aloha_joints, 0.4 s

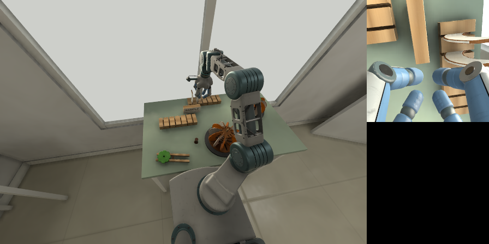R joints 57 -63 35 70 3 69 55, 639 -94 163, 9 -1 -100, 61 -79 6, 25, tips 0 -22 157, 22 0 157, 0 22 158, -22 0 157. Torso joints 581. Base. Camera 13 150 725, 59 -11 -80, -18 -98 0
[0.994, -1.106, 0.619, 1.224, 0.057, 1.207, 0.967, 0.16, 0.000, -0.022, 0.157, 0.022, 0.000, 0.157, 0.000, 0.022, 0.158, -0.022, 0.000, 0.157, 0.581, 0.000, 0.000, 0.000]

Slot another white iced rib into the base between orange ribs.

[0.864, -0.935, 0.766, 1.057, 0.029, 1.207, 0.858, 0.16, 0.000, -0.022, 0.157, 0.022, 0.000, 0.157, 0.000, 0.022, 0.158, -0.022, 0.000, 0.157, 0.581, 0.000, 0.000, 0.000]
